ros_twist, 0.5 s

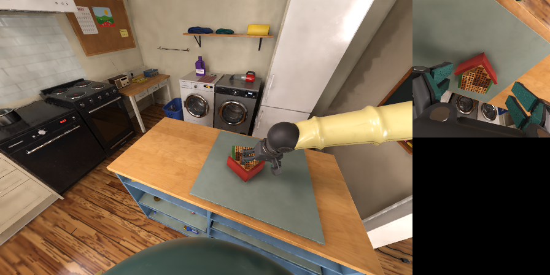R 564 -90 232, 37 10 -92, -12 99 6, 112. Base. Camera 132 22 698, 74 20 -65, 26 -97 0

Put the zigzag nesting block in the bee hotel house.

finished: true
